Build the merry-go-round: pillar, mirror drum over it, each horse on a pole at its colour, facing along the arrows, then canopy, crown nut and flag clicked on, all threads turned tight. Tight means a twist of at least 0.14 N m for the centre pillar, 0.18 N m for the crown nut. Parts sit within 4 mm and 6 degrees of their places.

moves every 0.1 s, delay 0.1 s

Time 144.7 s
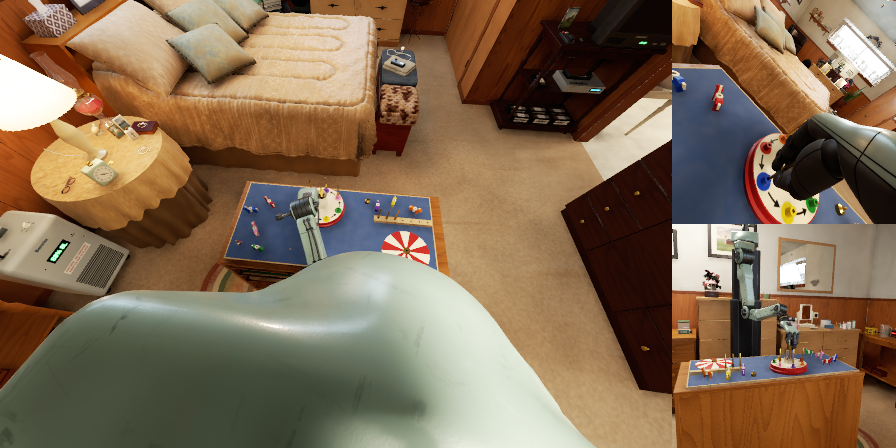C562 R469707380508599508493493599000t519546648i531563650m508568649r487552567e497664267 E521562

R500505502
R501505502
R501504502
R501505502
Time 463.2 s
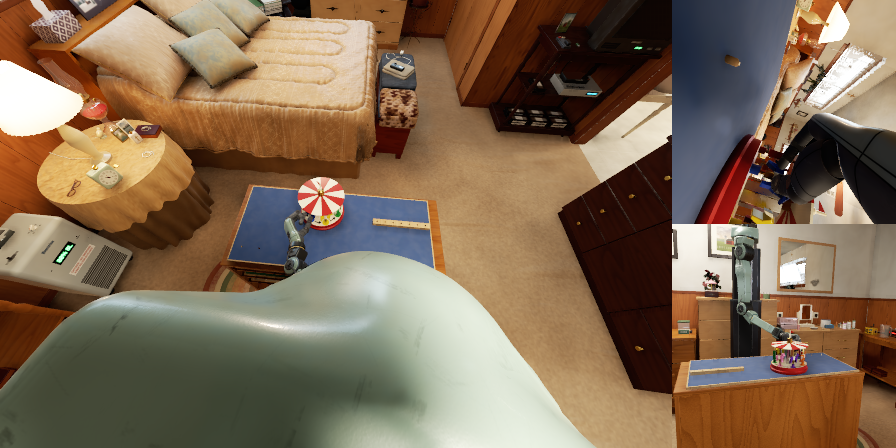C562 R465718377553525581420485558003t519540649i521572651m508552589r487548579e501666252 E521562

R500503502i499502500
R499503499t500499500
R497502496t500499500i499502500
R494502493i500501500
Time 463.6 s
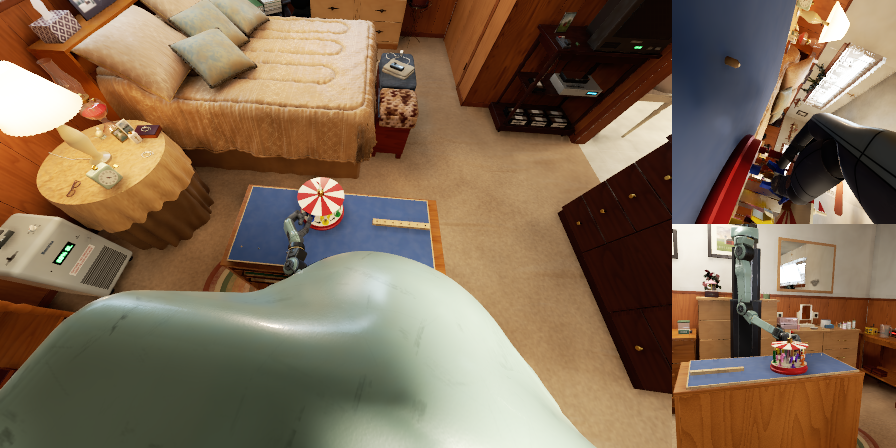C562 R465718376554525581420485558004t519539649i521574650m508552590r487548579e501666251 E521562

R493502491i500499500
R491502489t500501500
R491502490
R495503494
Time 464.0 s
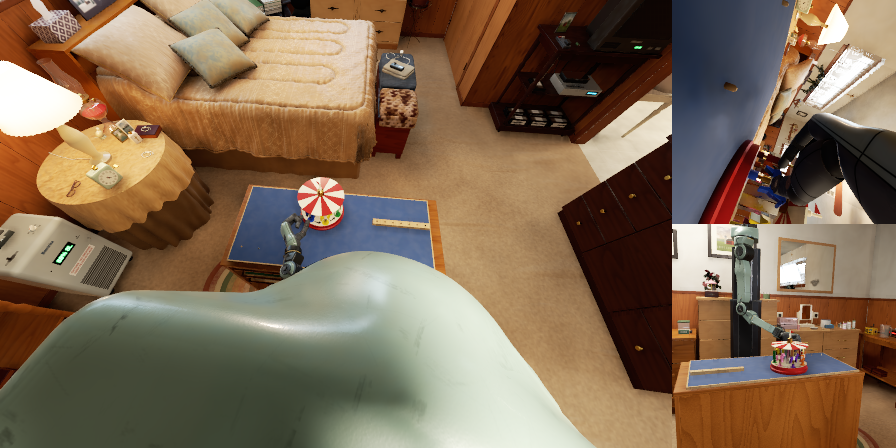C562 R461718372554525581420485558005t519539649i521573650m508552590r487548579e502666250 E521562

hold
hold
hold
hold
R493501505498501496500
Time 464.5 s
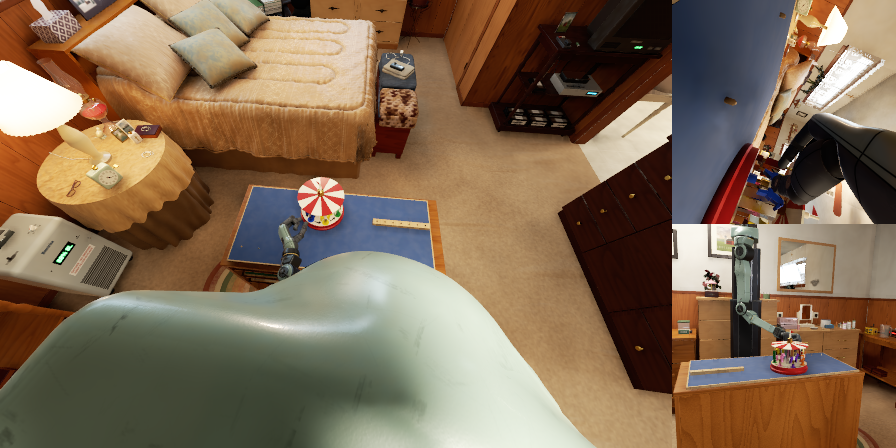C562 R460718370554525581420485558004t519540649i521573650m508552590r487548579e503666249 E521562

R486501510496503491500
R482501513494504490500
R482501514493504490500
R482500516491504490500
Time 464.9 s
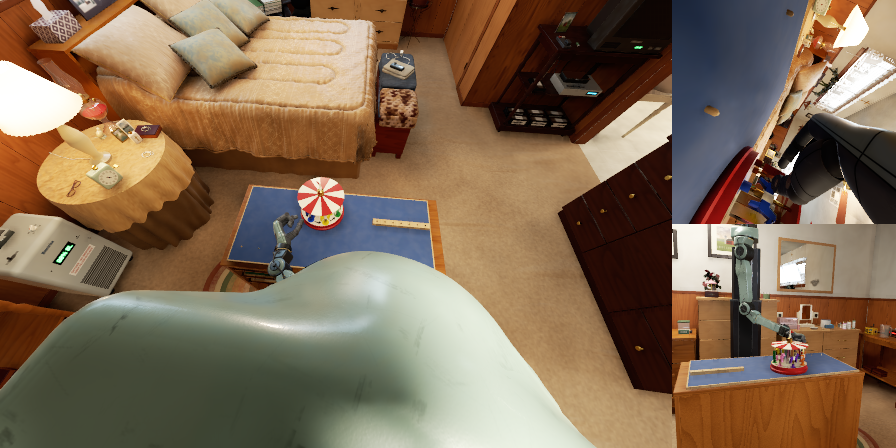C562 R454717374560523576422499562004t519540649i521573650m508552590r487548579e498666255 E521562

R482499519490504490500
R483500522489505490500
R484500524488505490500
R485500526487505491500
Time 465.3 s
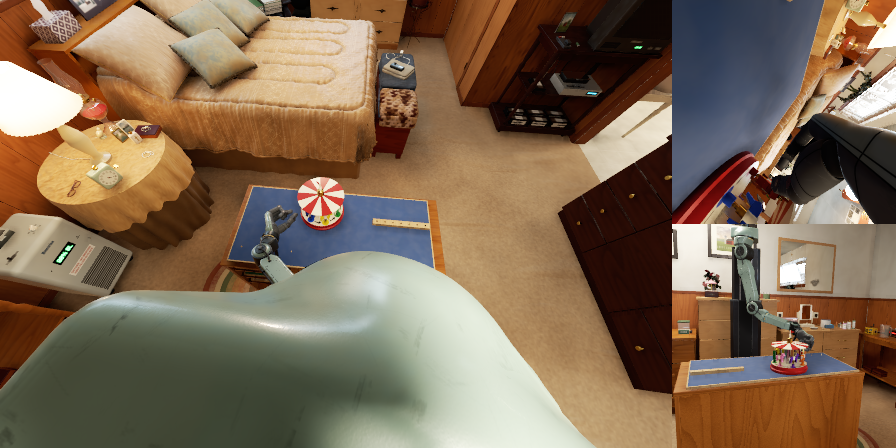C562 R447717382569524568428521566004t519540649i521573650m508552590r487548579e487663267 E521562

R488499527486505493500
R491499528486505494500
R493499527486505495500
R495499527487505497500
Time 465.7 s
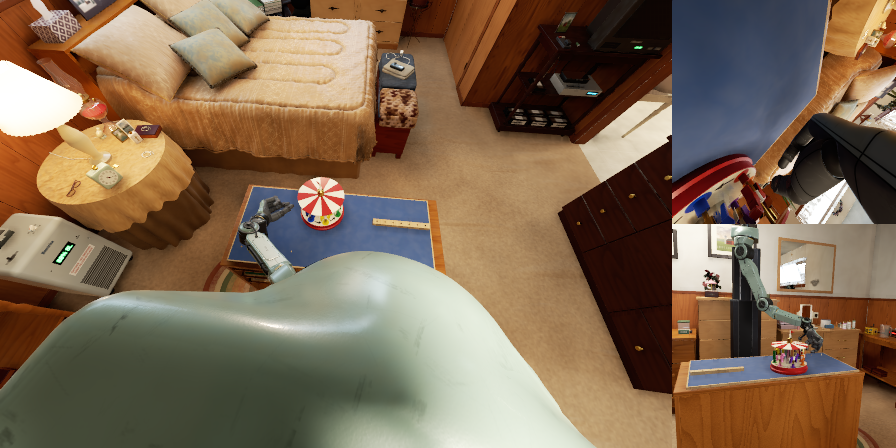C562 R443716393577528557437542565004t519540649i521573650m508552590r487548579e473656283 E521562

R496500526487504498500
R498500525488503499500
R499500523490503500500
R500502515494502500500
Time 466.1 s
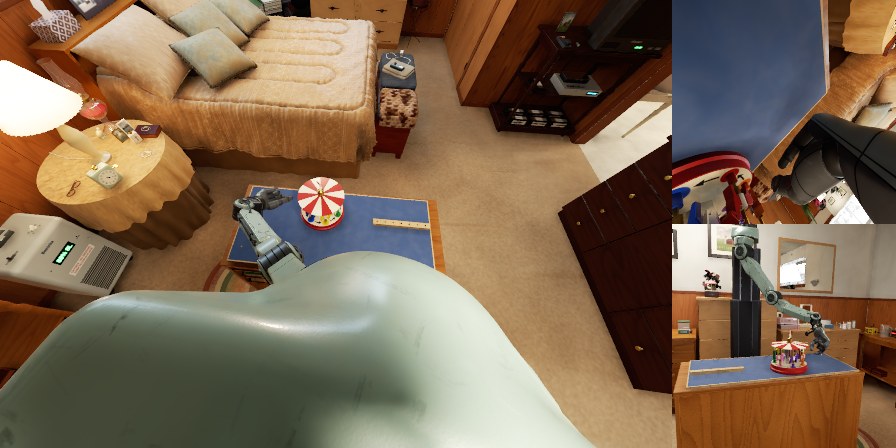C562 R442715402581535547442556559004t519540649i521573650m508552590r487548579e463644300 E521562

hold
hold
hold
hold
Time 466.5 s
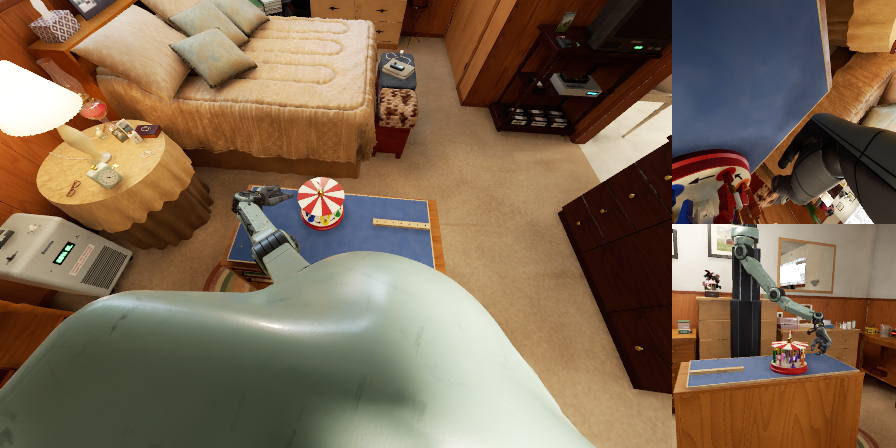C562 R442715404582536545443558558004t519540649i521573650m508552590r487548579e460638306 E521562

R499503503499500500500
hold
R499503503
hold
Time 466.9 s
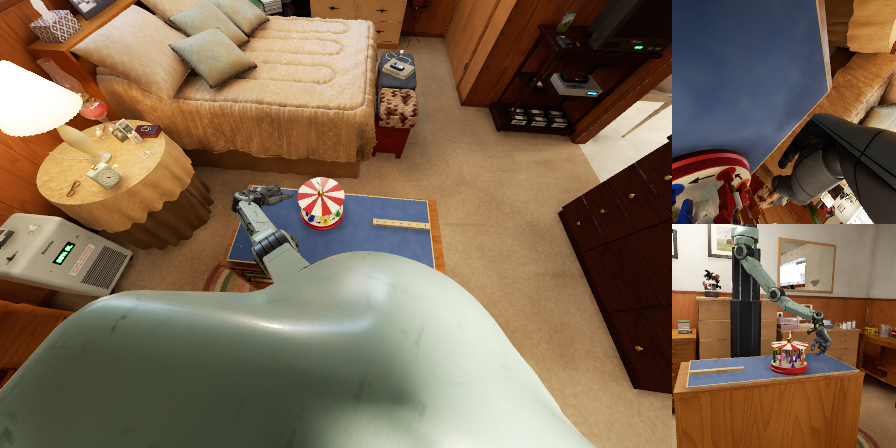C562 R442715404582537544443558558004t519540649i521573650m508552590r487548579e460638306 E521562

hold
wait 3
R499502502e504516487
Re505521485
Re505522486
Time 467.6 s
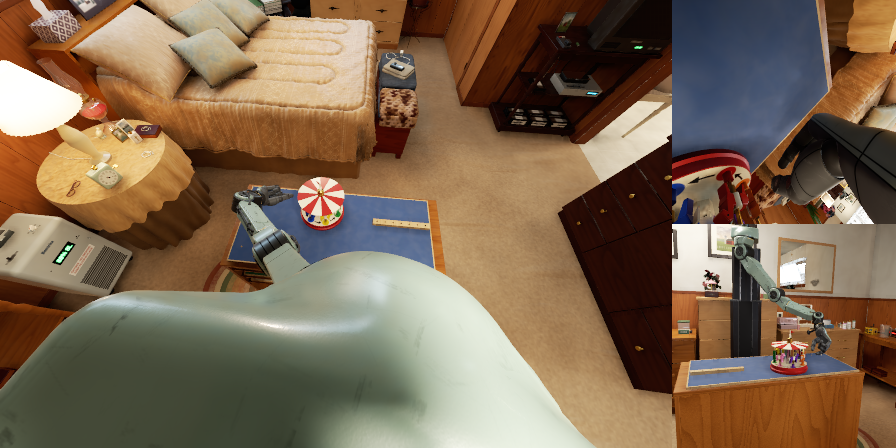C562 R442714404582537544443558558004t519540649i521573650m508552590r487548579e461640304 E521562

Re504520487
Re504522486
R500502502e505524486
Re504524487
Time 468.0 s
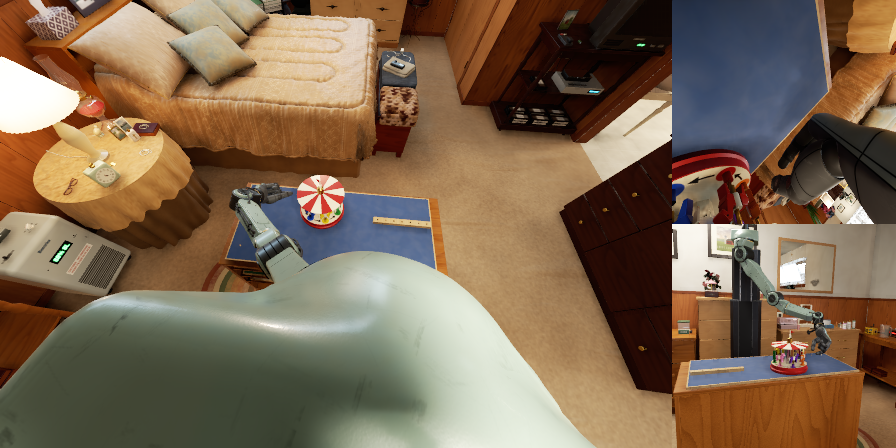C562 R442710404582537544443558558004t519540649i521573650m508552590r487548579e462641303 E521562

Re504524487
Re503526488
Re503527488
Re502526489
